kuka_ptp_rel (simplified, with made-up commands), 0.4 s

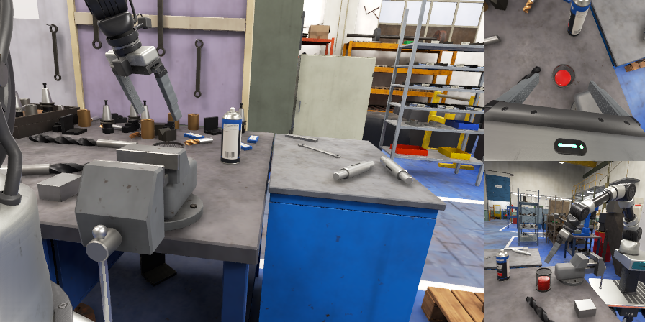R joints -42 38 -10 81 -20 43 57, 614 312 203, 47 -8 -88, -16 -99 0, 128. Torso joints 263. Camera -22 -205 320, 88 37 -29, 41 -91 5

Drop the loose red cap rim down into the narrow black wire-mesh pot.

END
